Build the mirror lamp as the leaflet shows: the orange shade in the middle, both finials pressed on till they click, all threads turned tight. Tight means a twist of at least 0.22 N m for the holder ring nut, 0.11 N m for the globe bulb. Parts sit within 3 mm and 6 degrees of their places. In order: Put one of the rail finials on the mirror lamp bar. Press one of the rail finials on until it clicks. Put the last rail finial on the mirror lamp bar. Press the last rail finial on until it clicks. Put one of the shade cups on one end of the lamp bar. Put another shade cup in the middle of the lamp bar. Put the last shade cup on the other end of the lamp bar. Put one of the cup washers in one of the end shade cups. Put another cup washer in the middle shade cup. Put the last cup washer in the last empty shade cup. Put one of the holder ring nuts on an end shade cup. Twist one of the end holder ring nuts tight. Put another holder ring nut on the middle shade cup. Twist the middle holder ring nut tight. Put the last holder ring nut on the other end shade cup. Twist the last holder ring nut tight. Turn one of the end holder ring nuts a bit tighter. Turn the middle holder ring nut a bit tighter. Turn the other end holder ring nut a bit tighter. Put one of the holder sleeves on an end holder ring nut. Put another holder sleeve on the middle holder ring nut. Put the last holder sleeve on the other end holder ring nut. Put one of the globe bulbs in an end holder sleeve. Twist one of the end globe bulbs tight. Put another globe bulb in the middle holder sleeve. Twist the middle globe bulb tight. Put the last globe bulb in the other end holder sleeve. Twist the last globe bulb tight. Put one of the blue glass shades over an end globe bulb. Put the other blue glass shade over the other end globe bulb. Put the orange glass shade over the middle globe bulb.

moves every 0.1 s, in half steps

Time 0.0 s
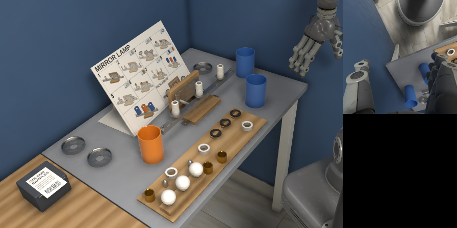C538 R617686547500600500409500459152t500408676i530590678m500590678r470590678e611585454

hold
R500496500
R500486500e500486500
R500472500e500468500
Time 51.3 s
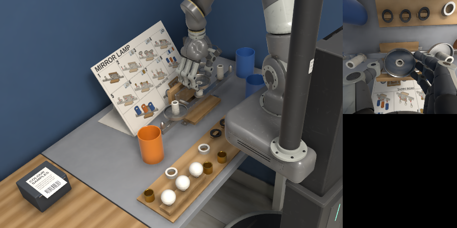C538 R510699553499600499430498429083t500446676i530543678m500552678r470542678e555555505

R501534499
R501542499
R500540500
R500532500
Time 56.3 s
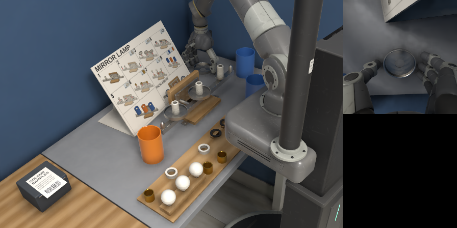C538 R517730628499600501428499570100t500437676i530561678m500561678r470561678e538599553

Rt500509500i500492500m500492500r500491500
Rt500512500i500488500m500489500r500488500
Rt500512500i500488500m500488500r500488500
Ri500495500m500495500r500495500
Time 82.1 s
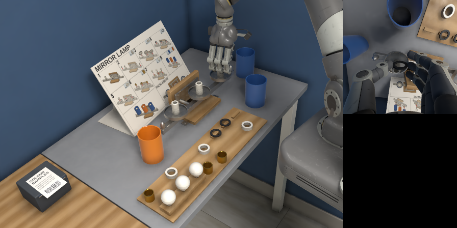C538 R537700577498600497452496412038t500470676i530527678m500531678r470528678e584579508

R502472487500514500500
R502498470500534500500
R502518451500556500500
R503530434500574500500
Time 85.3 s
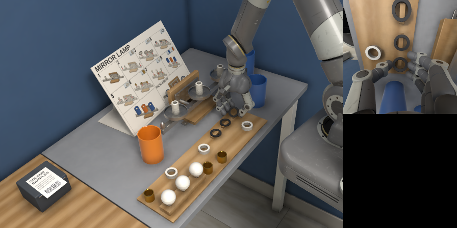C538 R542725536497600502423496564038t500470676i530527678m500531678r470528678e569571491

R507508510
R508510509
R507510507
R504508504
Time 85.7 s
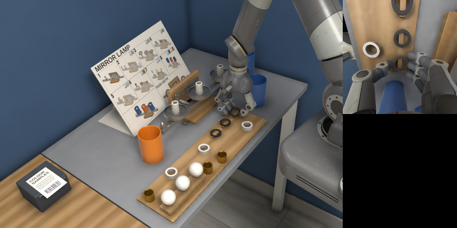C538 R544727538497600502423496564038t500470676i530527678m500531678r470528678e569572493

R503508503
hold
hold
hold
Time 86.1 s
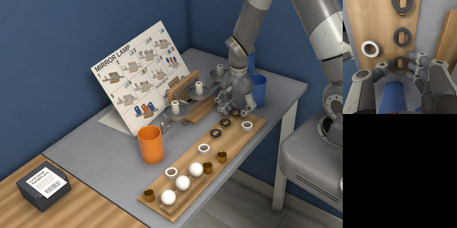C538 R544728539497600502423496564038t500470676i530527678m500531678r470528678e569573494

Rt500502500m500496499
Rt500501500m500499500
Rt500499500i500501500m500501500r500501500
Rt500498500i500503500m500502500r500503500
Rt500496500i500504500m500503500r500504500
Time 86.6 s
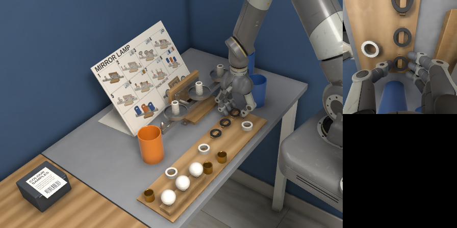C538 R544728539497600502423496564040t500469676i530528678m500532678r470529678e569573494

Rt500495500i500505500m500504500r500505500
Rt500493500i500506500r500504500
Rt500494500m500501500
Rt500494500
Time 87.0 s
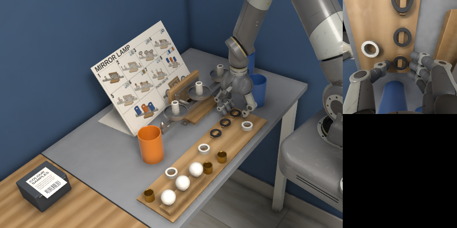C538 R544728539497600502423496564049t500464676i530534678m500536679r470534678e569573494

Rr500501500
hold
R497502500501500499500
R496502498
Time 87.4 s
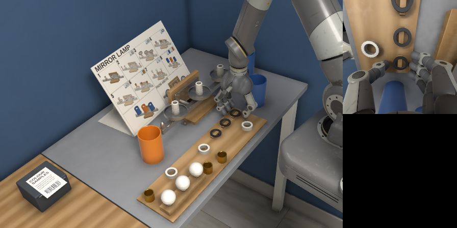C538 R544728539497600502423496564052t500461676i530535678m500535679r470535678e568573493

Rt500501500
hold
hold
R497502500499500499500t500502500
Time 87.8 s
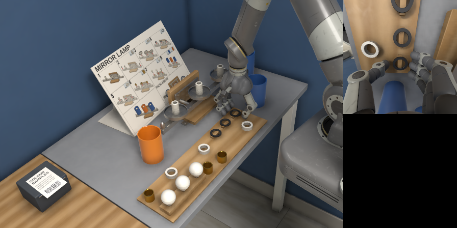C538 R544728539498600502423497564052t500460676i530535678m500535679r470535678e568573493

R494502500496500496500
Rt500503500
hold
hold
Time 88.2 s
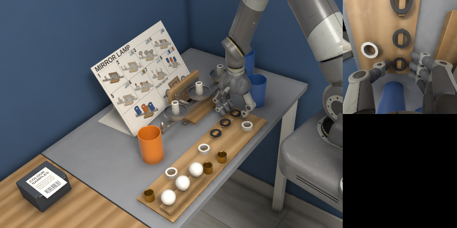C538 R543728539500600501423500564050t500462676i530535678m500535679r470535678e566574493

Rt500505500i500495500m500494499r500495500
Rt500505500
Rt500505500m500494500r500495500
Rt500505500i500496500m500502500r500496500
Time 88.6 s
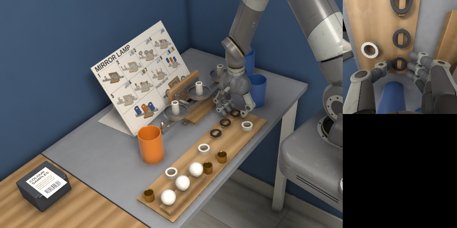C538 R543728539500600501423499564040t500466676i530530678m500530678r470530678e566574493

Rt500502500i500499500m500499500r500499500
hold
R499490501t500502500i500499500m500497500r500499500
R500474500
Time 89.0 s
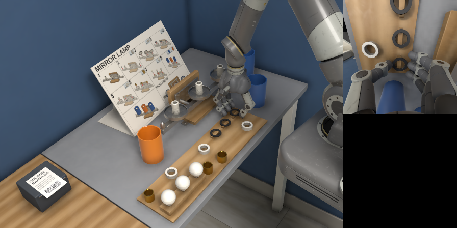C538 R543726539500600501423499564039t500468676i530529678m500530678r470529678e566573493

R500454500
R500436500t500502499m500497499
R500422511r500499500e518466458
R498416530
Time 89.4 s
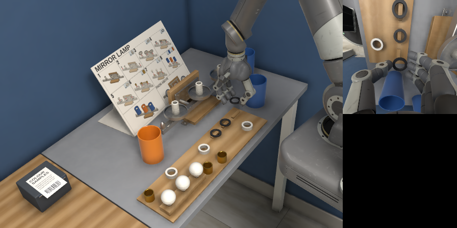C538 R543711540499600501423499564038t500469676i530528678m500530678r470528678e571566485

R495424555
R495442582t500502500
R494454597
R492456599
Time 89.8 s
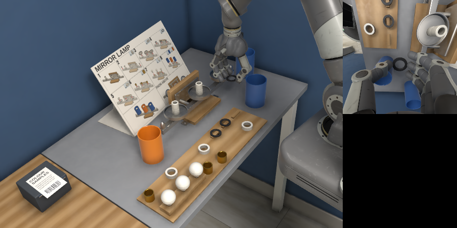C538 R541698559500600501423500564038t500469676i530528678m500530678r470527678e573566486

R489456596
R487458593
R477470583
R465488561
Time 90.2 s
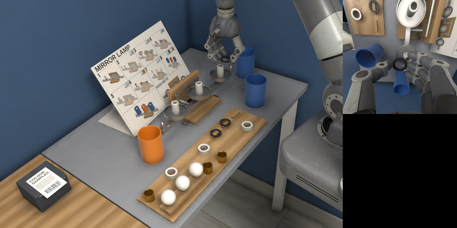C538 R537690578500600500423500564038t500469676i530528678m500530678r470527678e571574496

R465510536
R481528515
R494532506
R500524500
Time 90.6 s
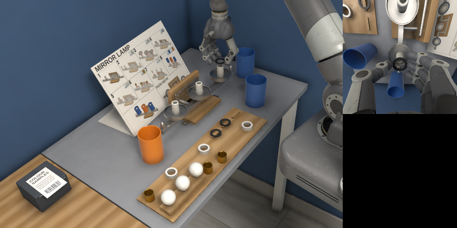C538 R534695582500600500423500564038t500469676i530528678m500530678r470527678e567579501

R500514497
hold
R500500500500500500500
hold
hold
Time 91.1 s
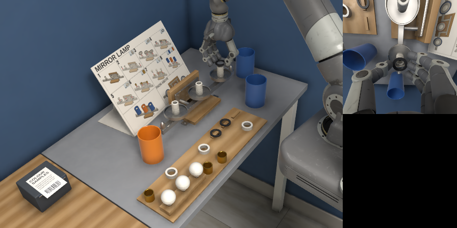C538 R534697581500600501423500564038t500469676i530528678m500530678r470527678e567580501

R499508499
R497516497
R497524497
R499526499
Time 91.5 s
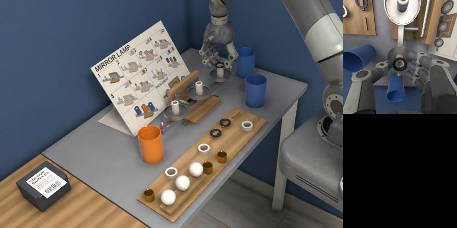C538 R533700581500600500423500564038t500469676i530528678m500530678r470527678e566581502

R500528500
R500528500
R500522500
R500512500
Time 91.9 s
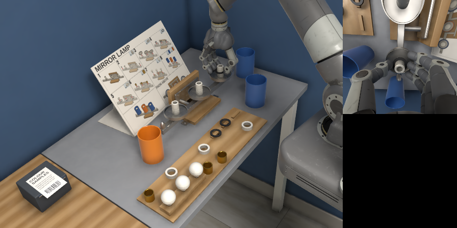C538 R533706581500600500423500564038t500469676i530528678m500530678r470527678e565583504

R501506499
hold
R500500500
hold
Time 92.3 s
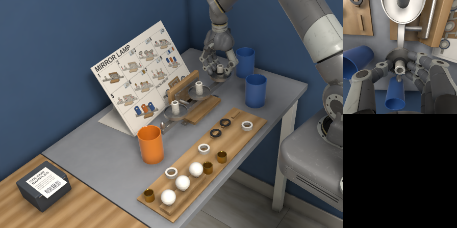C538 R533707581500600501423500564038t500469676i530528678m500530678r470527678e565584504

Rm500498500
R500498500t500501500m500499500
R500496500t500499500i500501500m500501500r500501500
R500492500t500497500i500503500m500502500r500503500
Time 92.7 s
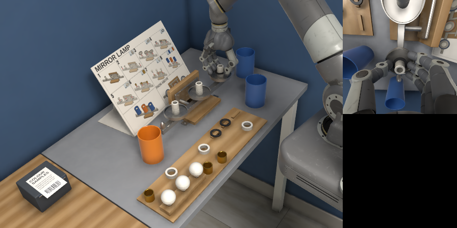C538 R533706581500600501423500564039t500468676i530528678m500531678r470527678e565584504

R500486500t500496500i500504500m500504500r500504500
R500462500t500495500i500505500m500505500r500506500
R501438499i500504500m500503500r500505500
R510434493i500503500r500504500
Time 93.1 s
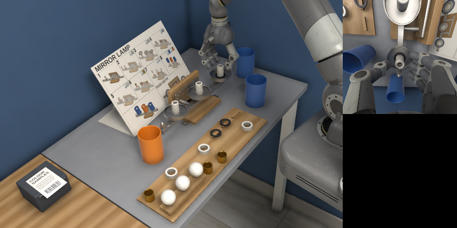C538 R533698581500600501423499564048t500464676i530533678m500535678r470533678e567580501

R519446482
R526474458
R528500434
R510518415
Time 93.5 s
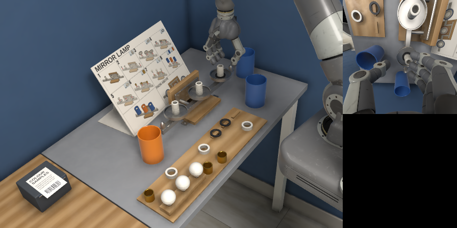C538 R539692572500600501423499564049t500463676i530535678m500535678r470535678e571571493

R491524406
R484528402
R485528401
R487526402
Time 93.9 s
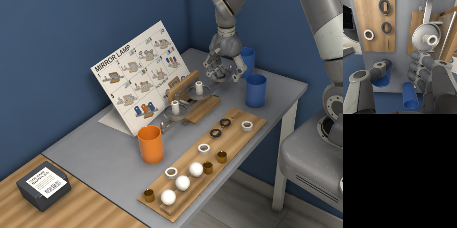C538 R536698550500600501423499564049t500463676i530535678m500535678r470535678e572565483

R485526403
R485530406
R486536413
R491552442
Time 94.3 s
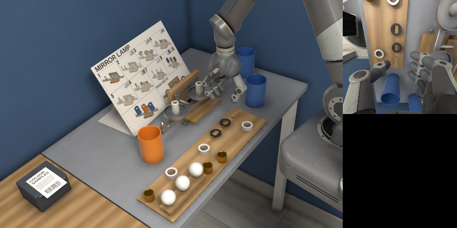C538 R533705530500600501423499564049t500463676i530535678m500535678r470535678e570562475

R495568472
R499564490
R500546497
R501528499
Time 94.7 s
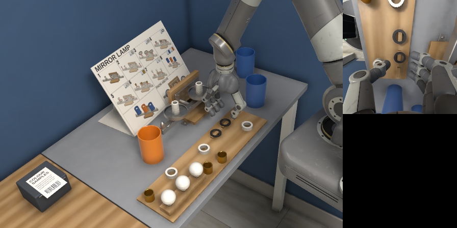C538 R532717526500600500423500564049t500463676i530535678m500535678r470535678e564567481

R500516500
R500508500
hold
hold
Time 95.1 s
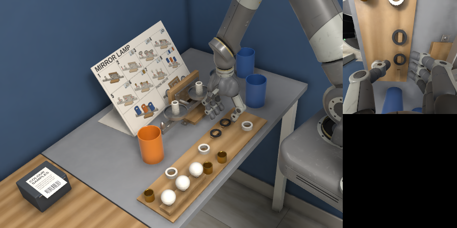C538 R532720526500600500423500564049t500463676i530535678m500535678r470535678e563568482

R499512501
R499526501
R500530500
R501528501
